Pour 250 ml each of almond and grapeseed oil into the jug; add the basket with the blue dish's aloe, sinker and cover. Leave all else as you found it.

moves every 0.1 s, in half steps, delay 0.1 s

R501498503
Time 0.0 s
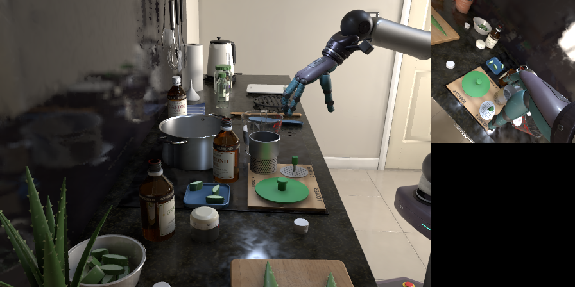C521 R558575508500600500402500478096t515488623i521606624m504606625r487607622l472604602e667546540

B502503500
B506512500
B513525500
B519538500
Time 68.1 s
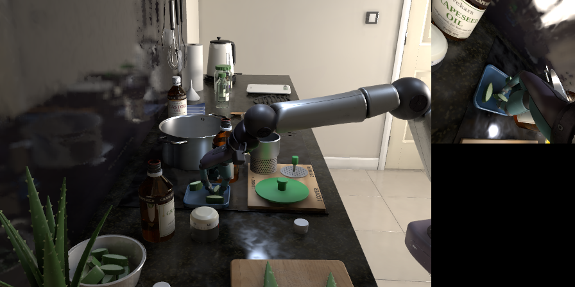C521 R497623489506598519404500529002t515535624i516559626m507544569r490541562l479540556e609562485

R511432506
R524418510e521486514
R543404517497502501500
R557396524496502501500
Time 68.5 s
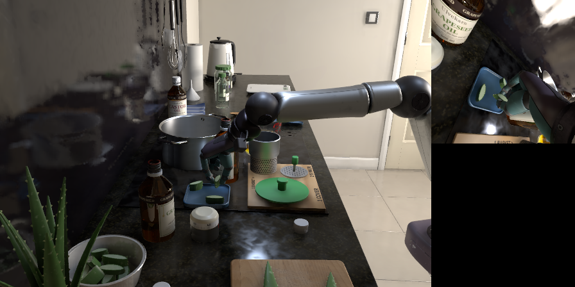C521 R499614489506598519404500529002t515535624i516559626m507544569r490541562l479540556e611560485

R567392532495502502500
R572396537493502502500
R577410554493502502500
R579428572489502502500
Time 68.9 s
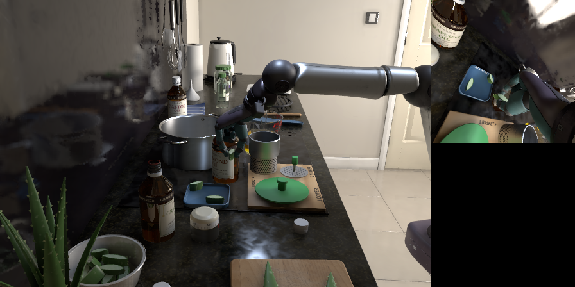C521 R509597494504599516405499530002t515535624i516559626m507544569r490541562l479540556e622555488

R576452592486502504500t501503499m500500499r500500499l500500499
R574474604485504506500
R570494611485504506500
R566508609485504506500
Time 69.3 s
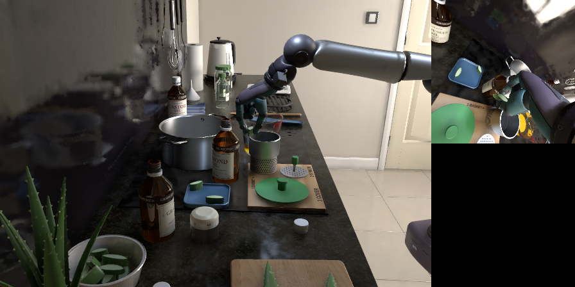C521 R521587507503600509405500532002t515535624i516559626m507544568r490541561l479540555e635550492

R555514593486504504500
R542514569
R524510540493502502500
R511504517497500501500
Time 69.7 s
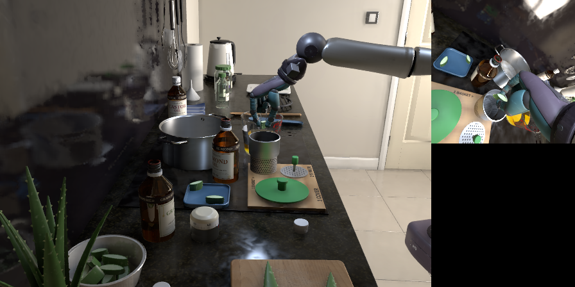C521 R531589523500600501406500534002t515534624i516559626m507544568r490541561l479540555e643548494

hold
hold
hold
hold
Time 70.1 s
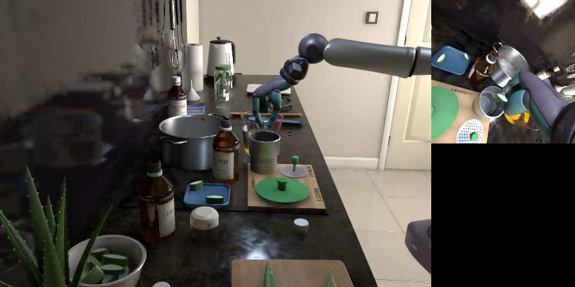C521 R532590525500600500406500534002t515534624i516559626m507544568r490541561l479540555e644548494

hold
R501516496
R500534494
R499552491
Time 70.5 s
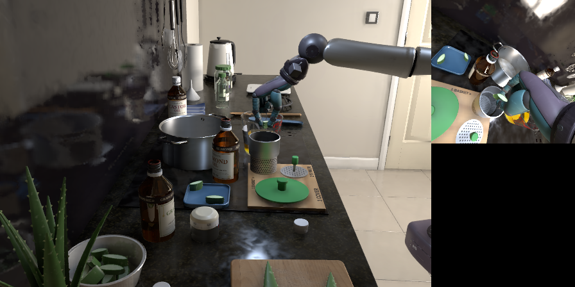C521 R532590525500600500406500534002t515534624i516559626m507544568r490541561l479540555e644548494

R498558493
R499556496
R503548499t501503499i500497499
R502530501t500501500i500499500
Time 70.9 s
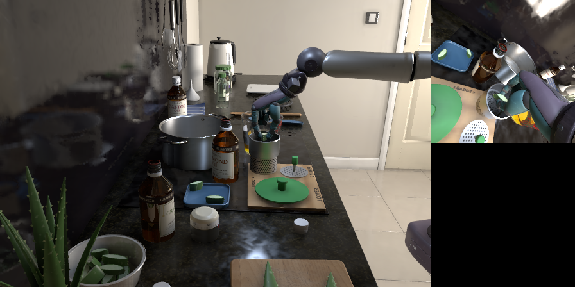C521 R531600524500600500406500534002t515534624i516559626m507544568r490541561l479540555e644548494

Rt500499500i500501500
R502504501t500497500i500503500
Rt500495500i500505500
Rt500494500i499506500m500500502r500500502l500500502
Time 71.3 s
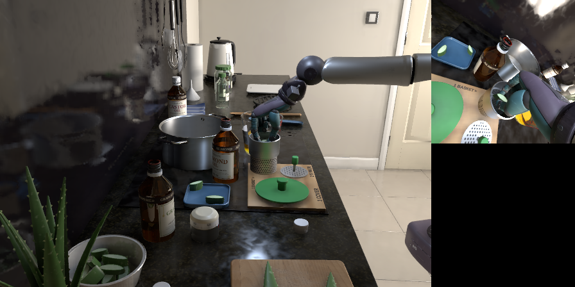C521 R531603524500600500406500534004t515533624i516560626m507544568r490541561l479540555e644548494

Rt500497500i499504500r500499503
Rr500499504l500500503
Rm500500502r500500502
Rr500500502
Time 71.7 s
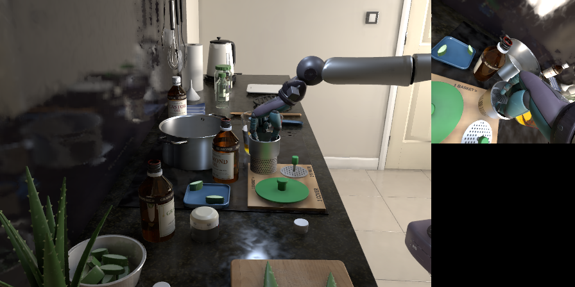C521 R531604524500600500406500534011t515528624i515565626m507544570r491540564l479540557e644548494

Rm499500502l500499501
Rm499500502
hold
Rm500500502l500500501
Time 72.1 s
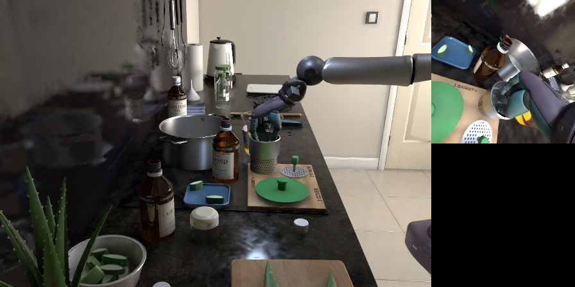C521 R531604524500600500406500534011t515528624i515565626m506544572r491540565l478539559e644548494

hold
hold
R502478501m500500501
R500454500t500498500i500501500
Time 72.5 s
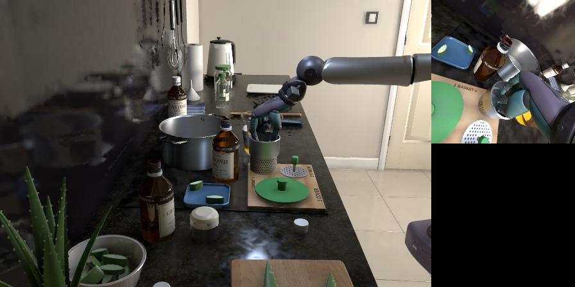C521 R531604524500600500406500534011t515528624i515566626m506544574r491540565l478539559e644548494

R495422496500504500500
R487400489502508501500
R473388480503514503500
R460388469504520506500
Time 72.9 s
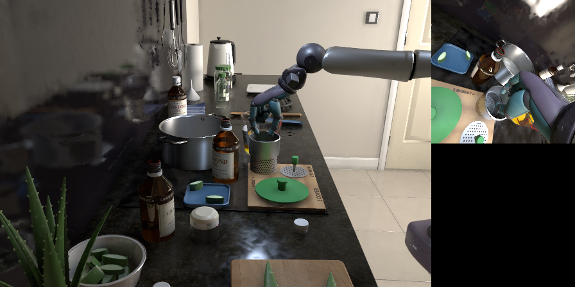C521 R530593523500600500407500536013t515527624i515566626m506544575r491540566l478539560e643548494

R442398459504526506500
R430414451506532508500
R418442444507538509500
R411468438509542511500
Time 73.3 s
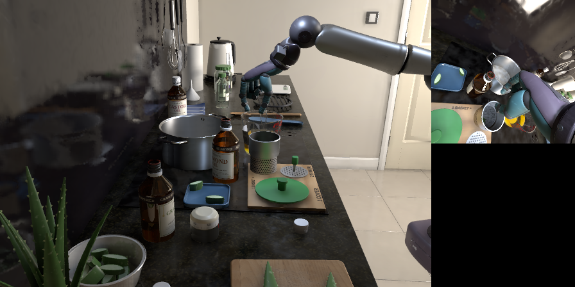C521 R521575517497600503412496548014t515526624i515566626m506544575r491540566l478539560e633550493

R408496435509542511500
R410516435509542510500
R417544440507540509500
R423570446507536509500
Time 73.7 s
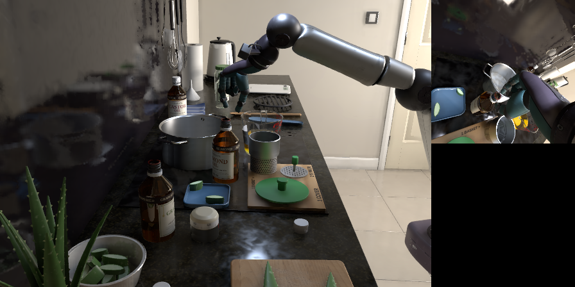C521 R506573507492599509427488567014t515526624i515566626m506544575r491540566l478539560e614559487

R439596456506528508500
R452608467504522506500
R464616475502518505500
R469614479503516503500e477524481
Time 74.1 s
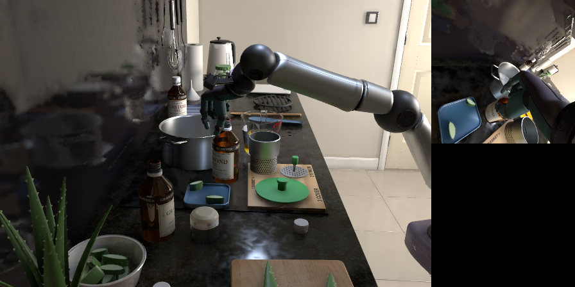C521 R494587498490598514441483579014t515526624i515566626m506544575r491540566l478539560e602568479

R474598483503512503500e479522486
R481572487501508503500e482520490
R492542493
hold
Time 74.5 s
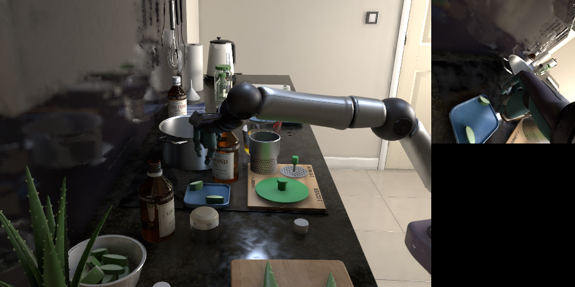C521 R489604495490598517448480583014t515526624i515566626m506544575r491540566l478539560e598572476

hold
hold
hold
hold
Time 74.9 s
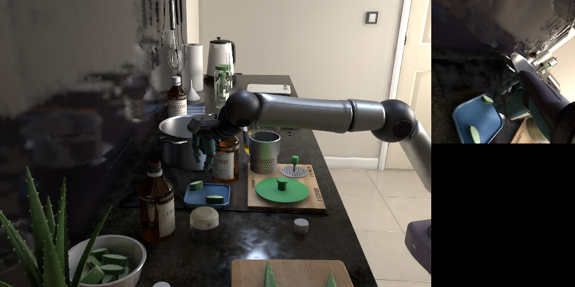C521 R488606495490598517449480584014t515526624i515566626m506544575r491540566l478539560e598572475

hold
R495516502t500503500i500497499m500500499
R489536502t500505499i500495499m500500497r499500498l501500498
R482554504t500502500i500497500m500499500r499500500l501500500
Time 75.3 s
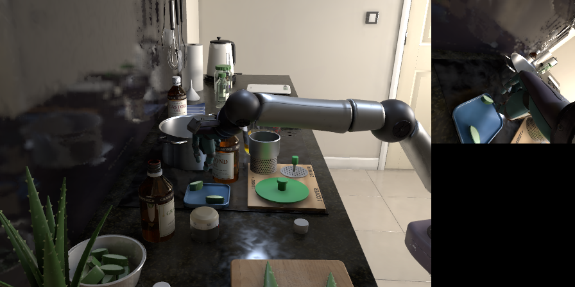C521 R488607495489598517449480584013t515527624i515566625m506544574r491540566l478539560e598572475

R482556504t500503499i500497499m500500499r500500499l500500499
R487550506t500499501i500502501m500500502r500500502l500500501
R492544506
R495538507r500500501
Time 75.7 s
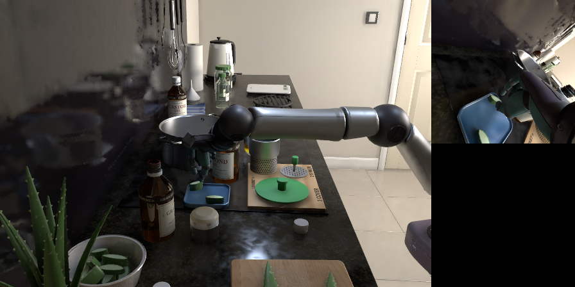C521 R485616495490598517449480584008t515530624i516562625m506544573r490540565l479539559e595575475

R497532508
R500522506
hold
hold
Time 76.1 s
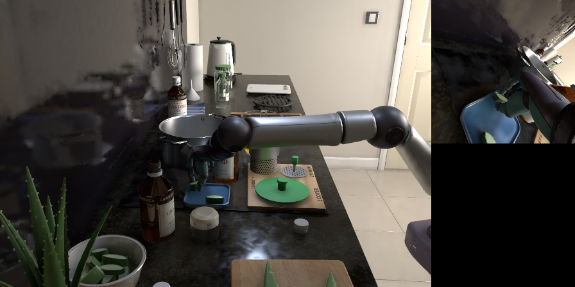C521 R484622496490598517449480584010t515529625i516565626m506544574r490540566l479539559e595576475

Rt500506500i500493500
hold
Rt500506500i501492500
Rt500506499i501492499
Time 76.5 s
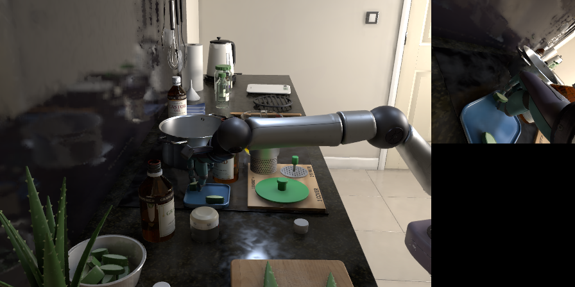C521 R484622496490598517449480584004t515533625i516560626m506544574r490540566l479539559e595576475

Rt500504498i501494498m500500499
Rt500505498i501494497m500500497r500500498l500500498
Rr500500497
Ri500496499m500500497l500500497
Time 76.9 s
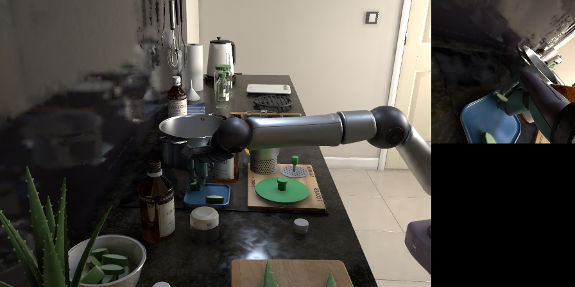C521 R484622496490598517449480584002t515533624i516557626m506544573r490540566l479539559e595576475

Rm500500497r500500497
hold
Rt501505499m500500498r500501498l501501498
hold
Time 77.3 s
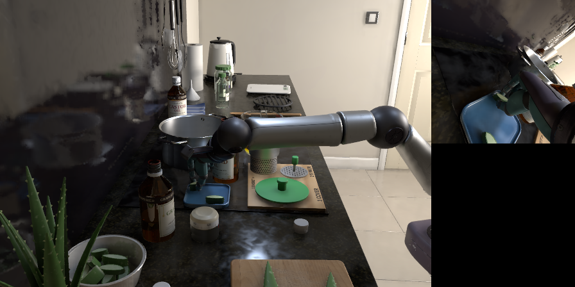C521 R484622496490598517449480584002t515534624i516557626m506544570r490540562l478539556e595576475

hold
R502478501
R504454501
R507426505499498502500
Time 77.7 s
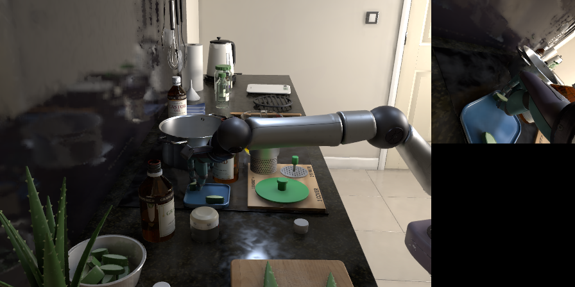C521 R484622496490598517449480584002t515534624i516557626m506544569r490541561l479540555e595576475

R514406509501494504500
R523388514499488508500
R532376517499482510500
R537368521498480512500
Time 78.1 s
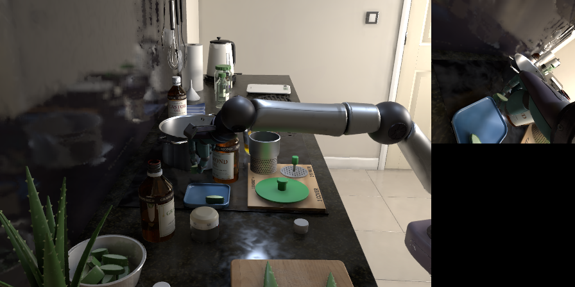C521 R486608497487598516447479582002t515534624i516557626m506544569r490541561l479540555e598573476

R539366522500478513500
R544370526499476515500
R549378530498472518500
R557402537495468520500
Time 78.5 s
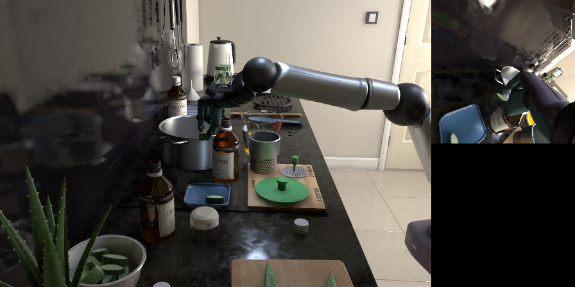C521 R491586500478597514438476575002t515534624i516557626m506544569r490541561l479540555e608563481

R567428540494464523500
R575462545492462523500
R584482550492462518500
R593494555494472500500
